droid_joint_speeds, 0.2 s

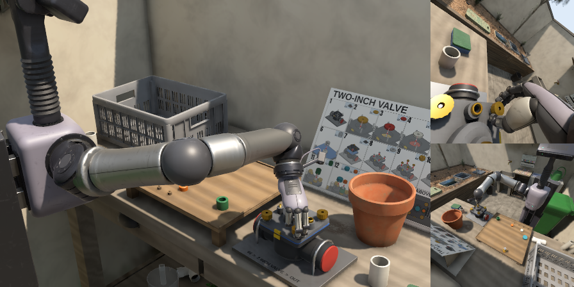R joints 132 61 38 90 84 104 -44, 446 -423 120, 0 1 -100, -47 -88 -1, 22, tips 12 23 104, 20 57 105, 5 57 105, -8 34 52. Torso joints 774. Base. Camera -179 -1133 768, 46 78 -42, 85 -53 -4

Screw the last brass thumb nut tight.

[0.78, 0.61, -0.47, 0.90, -0.90, -0.58, -1.35, 0.70, -0.001, -0.005, 0.003, 0.000, 0.000, 0.000, 0.000, 0.000, 0.000, 0.000, 0.000, 0.000, 0.001, 0.000, 0.000, 0.00]
